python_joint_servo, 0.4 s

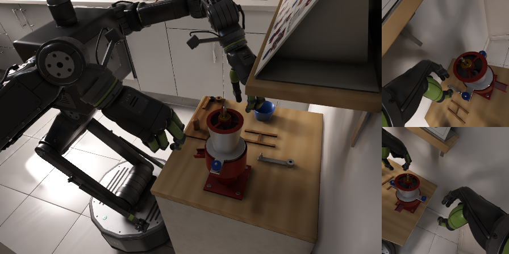R joints 103 69 -71 111 -93 84 -134, 465 -284 324, -1 18 -98, 100 1 0, 36, tips 15 21 124, 24 72 125, 6 72 125, -10 40 66, -22 39 60. L joints 99 15 -84 77 79 -67 28, 576 -42 253, 2 1 -100, -80 60 -1, 32, tips 15 -23 125, 24 -70 126, 7 -70 125, -10 -40 66, -21 -39 60. Torso joints 335. Base. Camera 687 -588 686, -34 66 -68, 92 37 -10
right.servo_j([1.795, 1.202, -1.245, 1.931, -1.623, 1.459, -2.340])
right.gripper.move(0.036)
right.move_thumb(0.015, 0.021, 0.124)
right.move_index(0.024, 0.072, 0.125)
right.move_middle(0.006, 0.072, 0.125)
right.move_ring(-0.010, 0.040, 0.066)
right.move_little(-0.022, 0.039, 0.060)
left.servo_j([1.730, 0.259, -1.463, 1.340, 1.380, -1.163, 0.484])
left.gripper.move(0.032)
left.move_thumb(0.015, -0.023, 0.125)
left.move_index(0.024, -0.070, 0.126)
left.move_middle(0.007, -0.070, 0.125)
left.move_ring(-0.010, -0.040, 0.066)
left.move_little(-0.021, -0.039, 0.060)
torso.move(0.335)
base.move(0.000, 0.000, 0.000)

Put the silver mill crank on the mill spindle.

right.servo_j([1.798, 1.202, -1.243, 1.928, -1.620, 1.463, -2.342])
right.move_index(0.024, 0.073, 0.125)
right.move_middle(0.006, 0.073, 0.125)
right.move_little(-0.021, 0.039, 0.060)
left.servo_j([1.564, 0.358, -1.433, 1.241, 1.544, -1.042, -0.063])
left.move_ring(-0.010, -0.041, 0.065)
left.move_little(-0.021, -0.039, 0.059)
torso.move(0.333)
